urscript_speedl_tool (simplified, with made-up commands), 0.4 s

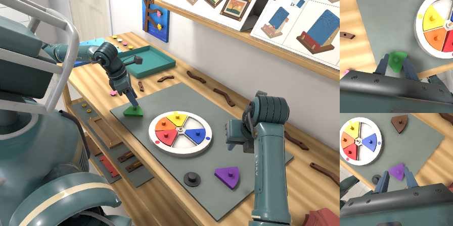R 214 487 486, 2 91 42, 100 0 -5, 40. L -108 559 790, 40 91 9, 19 2 -98, 40. Base. Camera 628, 3 62 79, 100 -5 0

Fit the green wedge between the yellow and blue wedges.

right: speedl(in_tool([0.000, 0.000, 0.000, 0.00, 0.00, 0.00]), a=5)
right: rq_move(162)
left: speedl(in_tool([-0.015, 0.006, 0.035, 0.00, 0.00, 0.00]), a=5)
left: rq_move(163)
set_base([0.000, 0.000, 0.000])
